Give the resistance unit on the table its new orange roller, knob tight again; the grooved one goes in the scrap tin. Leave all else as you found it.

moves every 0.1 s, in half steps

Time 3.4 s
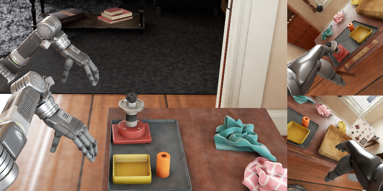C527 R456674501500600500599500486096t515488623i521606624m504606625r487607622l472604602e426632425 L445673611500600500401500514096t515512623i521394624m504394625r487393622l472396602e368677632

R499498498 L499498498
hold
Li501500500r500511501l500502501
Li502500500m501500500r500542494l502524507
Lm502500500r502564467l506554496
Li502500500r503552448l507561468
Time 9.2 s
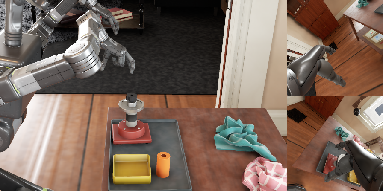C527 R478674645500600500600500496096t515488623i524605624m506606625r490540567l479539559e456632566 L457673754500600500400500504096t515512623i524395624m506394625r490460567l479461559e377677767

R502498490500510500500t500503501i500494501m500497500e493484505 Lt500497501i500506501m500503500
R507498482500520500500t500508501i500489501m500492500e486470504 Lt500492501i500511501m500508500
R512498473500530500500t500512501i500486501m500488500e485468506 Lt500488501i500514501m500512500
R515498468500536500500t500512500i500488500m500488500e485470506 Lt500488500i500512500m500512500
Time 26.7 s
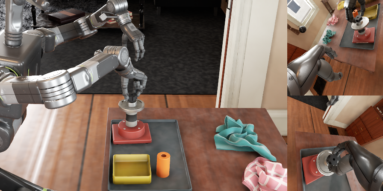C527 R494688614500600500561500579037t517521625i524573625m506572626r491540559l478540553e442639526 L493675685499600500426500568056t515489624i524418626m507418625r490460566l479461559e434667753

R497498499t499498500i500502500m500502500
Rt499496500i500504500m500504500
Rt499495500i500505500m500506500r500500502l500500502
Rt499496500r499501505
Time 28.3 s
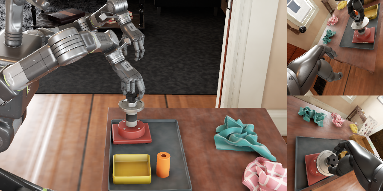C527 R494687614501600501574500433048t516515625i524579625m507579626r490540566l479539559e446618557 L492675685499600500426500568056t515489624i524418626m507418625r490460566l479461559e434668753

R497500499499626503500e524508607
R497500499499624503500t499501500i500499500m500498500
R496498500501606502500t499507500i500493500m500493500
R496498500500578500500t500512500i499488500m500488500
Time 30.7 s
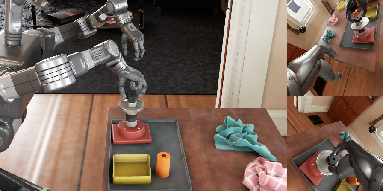C527 R494687614499600500595501532044t517517624i524576625m506576625r491540559l478540553e441628532 L492675685500600500426500568056t515489624i524418626m507418625r490460566l479461559e434667753

R500498500500614500500m500503500r500500503l501498503
R498498501499622498500t499499500r500499503
R497496499500626500500r500500502l500500502
R497498499500628500500r500500502l500500502e526476624
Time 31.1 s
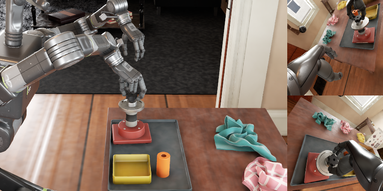C527 R494687614500600501589500454047t516516624i524578625m506578625r491539563l479538557e444619550 L492675685499600500426500568056t515489624i524418626m507418625r490460566l479461559e434668753

R497498499498626501500r500500502
R497498499498626501500l500500502
R497500499499626503500r500500502
R497498499501612502500t499506500i500495500m500495500r499501502l500501502
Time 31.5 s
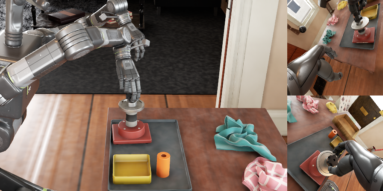C527 R495687614500600500526500403047t516516624i524578625m506578625r491539565l479538559e449619571 L493675685499600500426500568056t515489624i524418626m507418625r490460566l479461559e434668753

R496500500501584502500t499511500i500489500m500489500e515522555
R495498498500534500500t500511500i500489500m500488500
R497498497500476500500t500503499i499500500m500499499
R497498499500424500500t502509498i499500499m500498498r500500498l500500498
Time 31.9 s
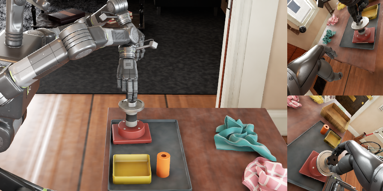C527 R494687614500600500513500401036t516521625i524572625m506572625r490540566l479539560e450621576 L493675685499600500426500568056t515489624i524418626m507418625r490460566l479461559e434668753

R497498499500394500500t501516496i499497499m500496497r500500497l501500497
R497496497500380500500i500494499m500494498
R498496496500374500500t499516496i500492499m500492498r500500497l501501497e475488400
R498496496499374498500t498516496r500500497
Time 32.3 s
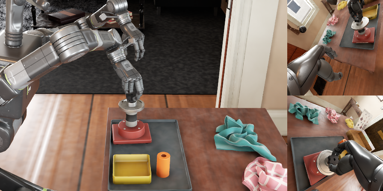C527 R494688615499600500580501439033t517523624i524571625m506572625r490540562l479540556e447617561 L492675685499600500426500568056t515489624i524418626m507418625r490460566l479461559e434668753

R498496496501374497500l501500498
R498496496502374499500r500500497l500500498
R498496496502376499500l500500498e474546387
R498496496501382497500
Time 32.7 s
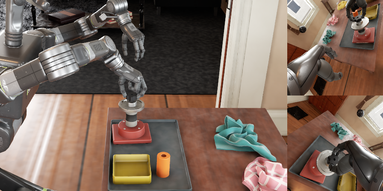C527 R494687615499600500599501517033t516523624i524571625m506572625r490540559l479540554e442623539 L493675685499600500426500568056t515489624i524418626m507418625r490460566l479461559e434668753

R498496496501390497500r500501498l500501498
R501496497502398499500t498514497i499494499m500493498
R501496497502416499500t499506499i500497499m500497499r500500499l500500499
R501496497502434499500t500499500i500501500m500501500r500499501l500499501
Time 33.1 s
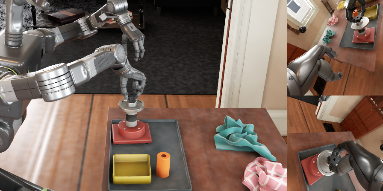C527 R494687615500600500570500571034t516522624i524571625m506572625r490540558l478540552e441634528 L492675685499600500426500568056t515489624i524418626m507418625r490460566l479461559e434668753

R499496498502460499500
R499496498502482499500t500499500i500502500m500502500
Rt499498500i500502500m500503500
Rt499496500i500505500m500505500r500500501
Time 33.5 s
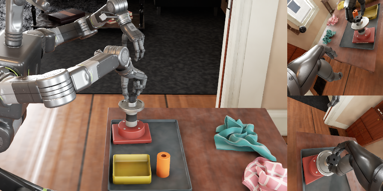C527 R494687614500600500561500579040t517520624i524574625m506575625r490539559l478540553e442638526 L492675685499600500426500568056t515489624i524418626m507418625r490460566l479461559e434668753

Rt499494500i500505500r500501503l501500502
Rt499496500r500501503
Rr500500502l500501504
R497498499500512500500r500500502l500500503
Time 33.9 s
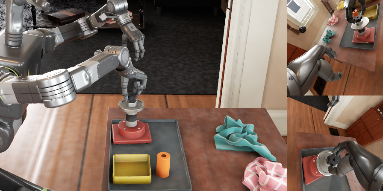C527 R494687614500600500561500579048t516515624i524578625m506578625r490540562l478540556e442638526 L493675685499600500426500568056t515489624i524418626m507418625r490460566l479461559e434668753

R497498499500540500500i499500500r500500502l500500503e492464512
R497498499500570500500r500500502
R497498499500590500500r500500502
R497498499500598500500r500500502l500500501
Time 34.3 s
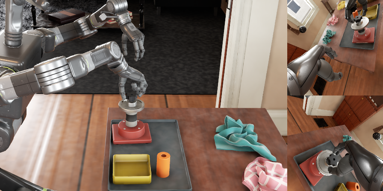C527 R494687614500600500590500543048t515515624i523578625m506578625r490540565l478540559e440629530 L492675685500600500426500568056t515489624i524418626m507418625r490460566l479461559e434667753

R498498501500608500500
R500498500500618500500l500499501e519440601
R498498501500624500500
R497496499500626500500
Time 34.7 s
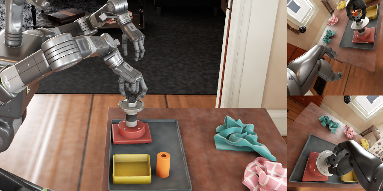C527 R494687615500600501595500468048t515515624i523578625m506578625r490540566l478539560e443619547 L493675685499600500426500568056t515489624i524418626m507418625r490460566l479461559e434668753

R497498499498626501500e524480622
R498498496498628501500
R497500499499626503500
R496500500501624502500t500502500i500499500m500499500
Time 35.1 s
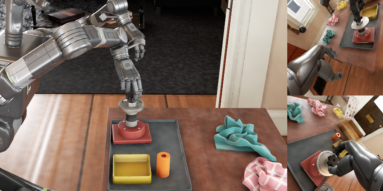C527 R495687614500600500539500408048t515515624i523578625m506578625r490540566l478539560e448617568 L493675685499600500426500568056t515489624i524418626m507418625r490460566l479461559e434668753

R496500500501602502500t500507500i500493500m500493500
R495498498500572500500t500512500i500488500m500488500
R497498497500516500500t500502500i500498500m500498500e502502514
R497498497500460500500t500506499i500499500m500499499l501500499
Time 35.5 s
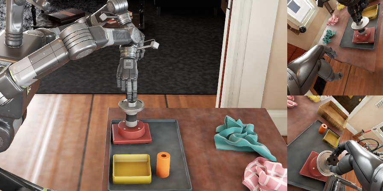C527 R494687614501600500505500400037t515520625i524572625m506572625r490540566l478539560e451621577 L493675685499600500426500568056t515489624i524418626m507418625r490460566l479461559e434668753

R497498499500414500500t501513497i499497499m500497498r500500497l501500497
R497498497500388500500t501518496i499493499m500493498
R498496496500378500500t500515496i499493498r500500497e475480411
R498496496500372500500t500516496i500492498m500492498r500500497l501501497
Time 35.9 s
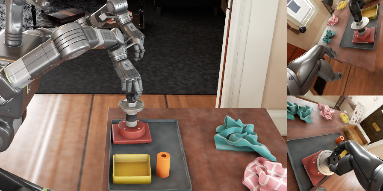C527 R494687615500600500570500428034t517522624i523571625m506571625r490540563l479539557e447617565 L492675685499600500426500568056t515489624i524418626m507418625r490460566l479461559e434668753

R498496496500372500500
R499496498500374500500t499517496r500500497
R499496498502376499500r500500497l500500498e477540384
R497496499501378497500
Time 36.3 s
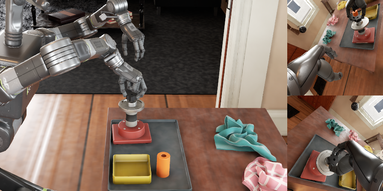C527 R494687614499600500600501503033t516523624i524571625m506571625r491540559l479540554e443621543 L493675685499600500426500568056t515489624i524418626m507418625r490460566l479461559e434668753

R498496496501384497500r500501498l500500498
R498496496502394499500
R499496498502404499500t500511498i499495499m500494499
R499496498502422499500t500503500i500498500m500498500r500499500
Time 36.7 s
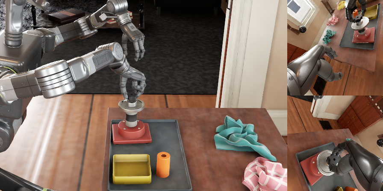C527 R494687614500600499575501566034t516523624i524571625m506572625r491541558l479540552e441632529 L493675685499600500426500568056t515489624i524418626m507418625r490460566l479461559e434668753

R499496498502450499500t500499500i500501500m500501500r500499501l500500501e504532483
R499496498502504499500t500499500i500501500
R499496498502552499500t499498500i500502500m500502500
R497498499500586500500t499498500i500502500m500503500
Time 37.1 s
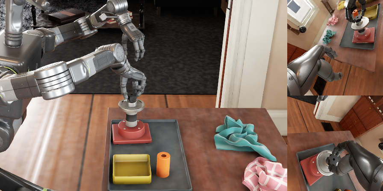C527 R494687614500600500580500560038t516520624i524573625m506573625r491540559l479540553e440632528 L492675685499600500426500568056t515489624i524418626m507418625r490460566l479461559e434667753

R497498499500596500500t500495500i500505500m500505500r500500501l500500501e499434555
R498498501500606500500t499496500r500500503l501499502
R500498500500616500500r500500504l501498503
R498498501500622500500i499501500m500501500e521448611
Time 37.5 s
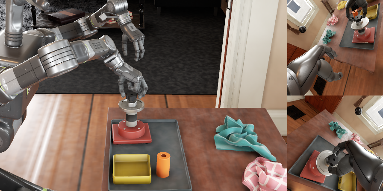C527 R494687614499600500600501492047t515516624i524578625m506578625r491539562l479538556e441621541 L492675685499600500426500568056t515489624i524418626m507418625r490460566l479461559e434668753

R497498499500626500500l500500502
R497498499500626500500r499500502l500500502
R497498499498626501500e524494618
R497498499498626501500r500500502
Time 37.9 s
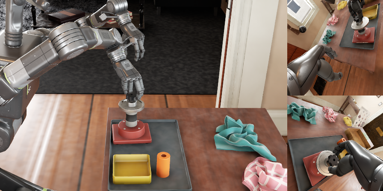C527 R494687614501600501561500420047t515516624i523578625m506578625r490539564l479538558e446616563 L492675685499600500426500568056t515489624i524418626m507418625r490460566l479461559e434668753

R497498499499626503500t500501500r500501502l500501502
R496500500501608502500t500506500i500494500m500494500
R497500499501580502500t500512500i500489500m500489500
R497500497500528500500i500489500m500489500
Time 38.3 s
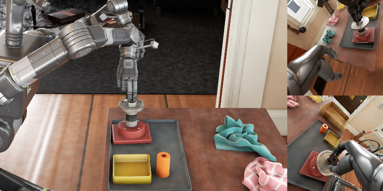C527 R495687615500600500500500400036t514521625i524571625m507572626r490540566l479539560e450620577 L493675685499600500426500568056t515489624i524418626m507418625r490460566l479461559e434668753

R497498497500470500500t500503500i500501500m500500499
R497498497500420500500t502510497i499500499m500498498r500500497l500500498
R497498499500392500500t501517495i499496498m500496497l501500497e490490426
R498498496500380500500t500516496r500500497
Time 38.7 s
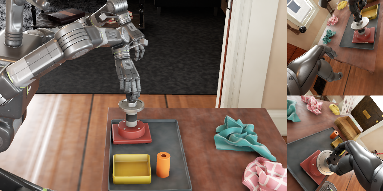C527 R494687615500600500550500413034t516523624i523572625m506572624r490540563l479539557e449618570 L492675685500600499426500568056t515489624i524418626m507418625r490460566l479461559e434668753

R498498496500374500500t499517496i500492498m500492498r500500497l501501497
R498496496499372498500i500492499r500500497 L498498496502500499500
R498496496499374498500r500500497l500500498
R498496496502374499500r500500497l500500498e472536384
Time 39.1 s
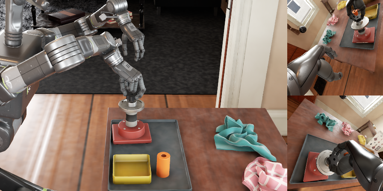C527 R494687615499600499598500478034t516523624i524572625m507571625r490540560l479540555e445620549 L492675684500600500426500568056t515489624i524418626m507418625r490460566l479461559e434667753

R498496496502376499500
R499496498502382499500r500501497l500501498
R499496498501392497500
R499496498501400497500t499513497i499494499m499494499
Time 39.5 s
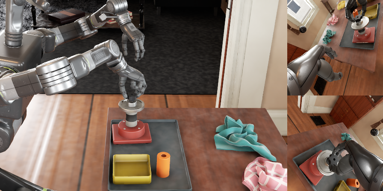C527 R494687614500600499586501552034t516523624i524572625m507572625r490541557l479540552e441630531 L493675684500600500426500568056t515489624i524418626m507418625r490460566l479461559e434668753

R501496497502418499500t500505499i500498499m500498499r500500501
R501496497502438499500t500499500i500501500m500501500r500499501l500499501e506540482
R499496498502462499500t500499500i500501500r500499501
Rt499499500i500502500m500502500
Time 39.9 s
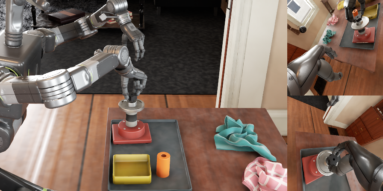C527 R494687614501600500561500579037t516521624i524573625m507573625r490540558l478540553e442638526 L493675684500600500426500568056t515489624i524418626m507418625r490460566l479461559e434668753

Rt500498500i500502500m500503500
Rt500495500i500505500m500505500r500500501l500500501
Rt499495500i500504500r500500502l500500503
Rr500501504
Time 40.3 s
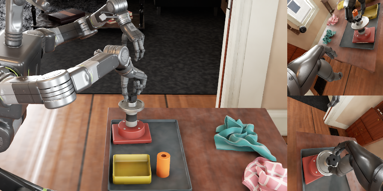C527 R494687614500600500561500579047t516516624i524578625m507578625r491540560l478539555e442639526 L492675685500600500426500568056t515489624i524418626m507418625r490460566l479461559e434668753

R499500498500504500500r500500504l500500503
R499498498500528500500r500500504l500500503
R497498499500560500500
R496496500500584500500r500500502e492436532
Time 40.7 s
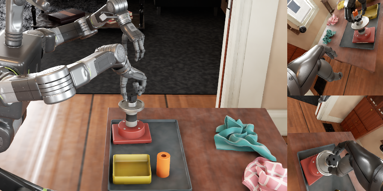C527 R494687614500600500579500562048t515515624i524578625m507578625r491540564l478539558e441635527 L493675684500600500426500568056t515489624i524418626m507418625r490460566l479461559e434668753

R496498500500596500500r499500502l501500501
R498498501500604500500l501500501
R500500500500614500500r500500501
R500498500500620500500e524448607
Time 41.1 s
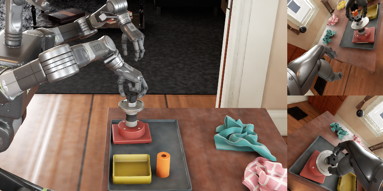C527 R494687614500600500600500497048t515515624i524578625m507578625r490540566l479539559e442624539 L492675685500600500426500568056t515489624i524418626m507418625r490460566l479461559e434667753

R499498498500626500500
R497496499500628500500
R497498499498628501500e525490620 L497498499
R497498499498626501500
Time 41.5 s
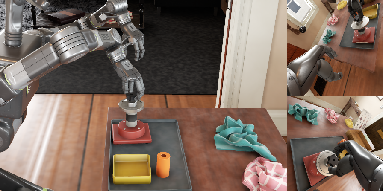C527 R495687614501600500564500423048t515515624i524578625m507578625r490540566l479539559e447618561 L492675685500600500426500568056t515489624i524418626m507418625r490460566l479461559e434667753

R497500499499626503500
R495500498501614502500t500505500i500495500m500495500
R495500498501588502500t500511500i500490500m500490500
R497498497500540500500t500512500i500489500m500489500
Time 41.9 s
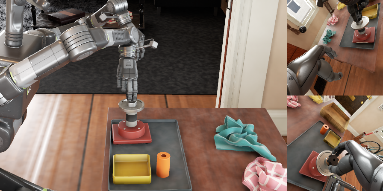C527 R494687614500600500502500400036t515521624i524572625m507572625r490540566l479539559e451622575 L493675685500600500426500568056t515489624i524418626m507418625r490460566l479461559e434668753

R497498499500482500500t500504500i499499500m500499500e496492500
R497498499500430500500t501509498i499499499m500498498r500500498l500500498
R497498499500396500500t501516496i499496498m499495497r500500497
R498498496500380500500i499494499m500493498l501500497
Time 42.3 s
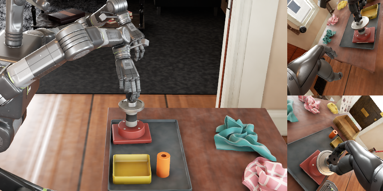C527 R494687615500600500547500412034t516523624i523571625m506572625r490540564l479539558e449619570 L492675685500600500426500568056t515489624i524418626m507418625r490460566l479461559e434668753

R498496496500374500500t500516496i499491499m500491498r500500497e476488402
R498496496500374500500r500500497l501501498
R498496496500374500500t499516496l500500498
R497496499502376499500i500493498r500500497l500500498e476536382
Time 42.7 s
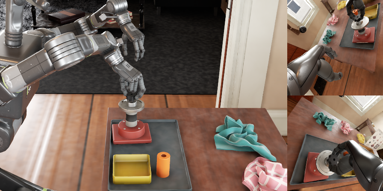C527 R494687614499600499597501475033t517522624i523571625m506571625r491540561l479540555e445619550 L493675685500600500426500568056t515489624i524418626m507418625r490460566l479461559e434668753

R497496497502378499500
R497496497502382499500r500500497l500501498
R499496498502390499500e484558422
R499496498502398499500t499514497i499493499m500492498l500500498
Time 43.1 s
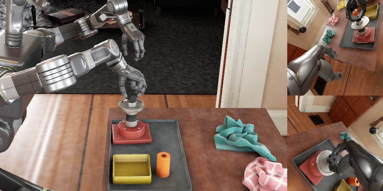C527 R494687614500600499587501549033t516523624i524571625m506572625r491540558l479540553e441629532 L493675685500600500426500568056t515489624i524418626m507418625r490460566l479461559e434668753

R499496498502414499500t499506499i499497500m500496499r500501500l500499500
R499496498504434498500t500499500i500501500m500501500r500500501l500499501
R499496498502482499500
R499498498502536499500t500499500i500502500m500502500
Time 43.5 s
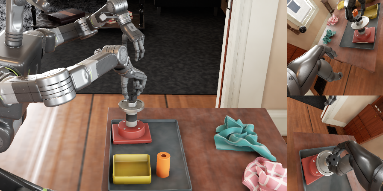C527 R494687614500600500568500573037t517521624i524572625m506573625r491540559l478539553e441637526 L493675685500600500426500568056t515489624i524418626m507418625r490460566l479461559e434668753

R497498499500576500500t499498500i500502500m500502500e493442529
R497498499501594502500t500497500i500504500m500504500
R498496501500602500500t499495500i500505500m500504500r500500503l500500503
R498500501500612500500r500500504
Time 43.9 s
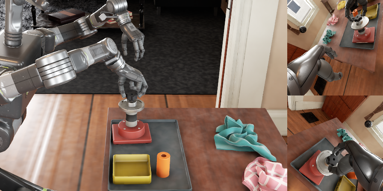C527 R494687614500600500598500520045t516517624i524577625m506577625r491540560l478539555e441626534 L492675685500600500426500568056t515489624i524418626m507418625r490460566l479461559e434667753

R500498500500620500500m500502500r500499503l501499503e521444606
R499498498500624500500r500500502l501499502
R497496499498626501500r499500502l500500502
R497498499498628501500l500501503e526486622
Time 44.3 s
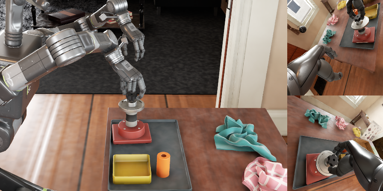C527 R494687614500600501581500441048t515515624i524578625m506578625r490539564l479539558e445618554 L492675685500600500426500568056t515489624i524418626m507418625r490460566l479461559e434668753

R497498499498626501500r500500502l500500502
R497500497498626501500l500500501
R495500498501618502500t500504500i500496500m500496500r500501502
R496500500501592502500t500510500i500490500m500490500
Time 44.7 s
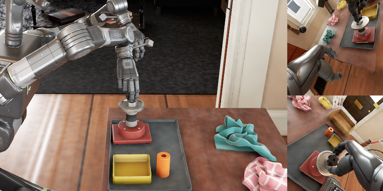C527 R494687614501600500514500401044t515517624i524576625m506576625r490540566l478539559e450620573 L493675685500600500426500568056t515489624i524418626m507418625r490460566l479461559e434667753

R497498499501552502500t500512500i500488500m500488500e509514535
R497498499500492500500t500504500i499498500m500498500r500500499
R497498497500440500500t501509498i499499499m500498498r500500497l501501498
R497498497500400500500t502516496i499496498m500495497
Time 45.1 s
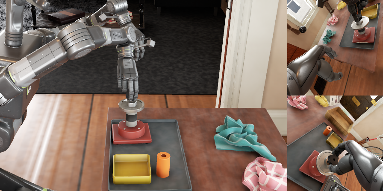C527 R494687615500600500525500403035t516522625i524572625m506572625r490540565l479539558e450620574 L492675685500600500426500568056t515489624i524418626m507418625r490460566l479461559e434668753

R498498496500384500500t501516496i499493498r500500497l501500497
R498496496499376498500t500517496i499491498m500492498r500500497l500500498e475484406
R498496496499374498500r500500497l500500498
R499496498499372498500r500500497l500500498
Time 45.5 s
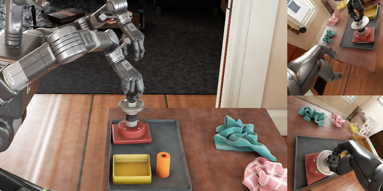C527 R494687614500600500588500452034t516523624i524572625m506571625r490540561l479540555e446617557 L492675685500600500426500568056t515489624i524418626m507418625r490460566l479461559e434667753

R499496498502374499500t499517496r500500497l501501498
R499496498502376499500e476546386
R499496498502380499500r500501497l500501498
R499496498501388497500
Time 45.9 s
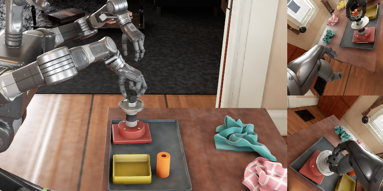C527 R494687614499600499595501530034t516523624i524572625m506571625r490541558l479541553e441625536 L493675685500600500426500568056t515489624i524418626m507418625r490460566l479461559e434668753

R499496498501396497500
R499496498502410499500t500508498i500496499m500496499
R499496498502430499500t501500500i500500501m500499500r500499501l500500501
R499496498502452499500t500499500i500501500m500501500e505532485
